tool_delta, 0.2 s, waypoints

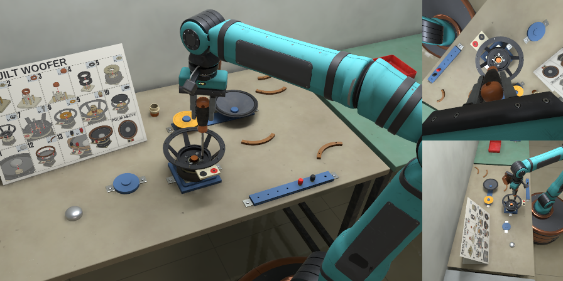R -2 678 871, 0 100 -2, -99 1 12, 33. Camera 901, 2 66 75, 100 -3 0

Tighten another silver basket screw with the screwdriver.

R501501500501500437490
